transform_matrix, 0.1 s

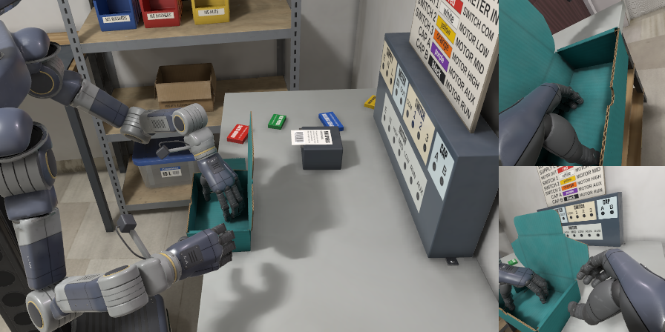R 402 -330 934, 28 76 -58, 95 -13 29, 38, tips 15 20 125, 21 73 126, 4 73 126, -12 73 121, -27 76 109. L 458 -122 818, 0 0 -100, -39 92 0, 82, tips 15 2 125, 21 -95 125, 4 -95 125, -12 -96 121, -28 -96 106. Base. Camera 340 -991 1614, 18 77 -61, 96 -26 -4
right matrix: -0.149 0.948 0.282 0.402 0.636 -0.127 0.761 -0.330 0.758 0.292 -0.584 0.934; gripper: 0.038; thumb: 0.015 0.020 0.125; index: 0.021 0.073 0.126; middle: 0.004 0.073 0.126; ring: -0.012 0.073 0.121; little: -0.027 0.076 0.109
left matrix: -0.920 -0.392 -0.002 0.458 -0.392 0.920 0.003 -0.122 0.001 0.004 -1.000 0.818; gripper: 0.082; thumb: 0.015 0.002 0.125; index: 0.021 -0.095 0.125; middle: 0.004 -0.095 0.125; ring: -0.012 -0.096 0.121; little: -0.028 -0.096 0.106
base: 0.000 0.000 0.000

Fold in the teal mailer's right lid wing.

right matrix: -0.050 0.936 0.348 0.414 0.563 -0.262 0.784 -0.337 0.825 0.235 -0.514 0.937; index: 0.021 0.074 0.126
left matrix: -0.919 -0.394 -0.002 0.458 -0.394 0.919 0.004 -0.122 0.000 0.005 -1.000 0.818; index: 0.021 -0.096 0.126; little: -0.027 -0.097 0.107
